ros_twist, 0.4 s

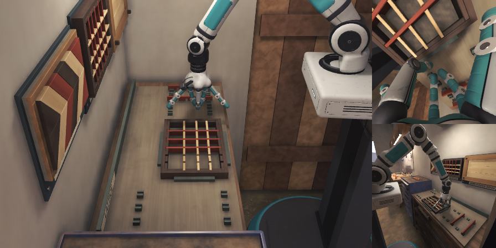R 544 -94 94, 0 2 -100, 10 -100 -2, 17, tips 0 -16 147, 112 -37 129, 10 13 147, -10 13 146, -111 -36 131. Base. Camera 463 1218 881, 8 -83 -56, -100 -9 -1

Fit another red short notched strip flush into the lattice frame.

twist: {linear: {x: 0.061, y: -0.260, z: -0.006}, angular: {x: -0.02, y: 0.00, z: 0.00}}
gripper: {position: 0.017}
thumb: {thumb_x: 0.000, thumb_y: 0.000, thumb_z: 0.000}
index: {index_x: 0.000, index_y: 0.000, index_z: 0.000}
middle: {middle_x: 0.000, middle_y: 0.000, middle_z: 0.000}
ring: {ring_x: 0.000, ring_y: 0.000, ring_z: 0.000}
little: {little_x: 0.000, little_y: 0.000, little_z: 0.000}
cmd_vel: {linear: {x: 0.000, y: 0.000}, angular: {z: 0.000}}
